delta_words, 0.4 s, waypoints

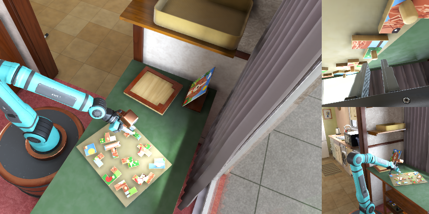R -61 1186 595, 74 65 -18, 24 0 97, 22. Camera 1239, 7 84 53, 100 -8 0

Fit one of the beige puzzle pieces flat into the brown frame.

R right 9 down 18 near 2
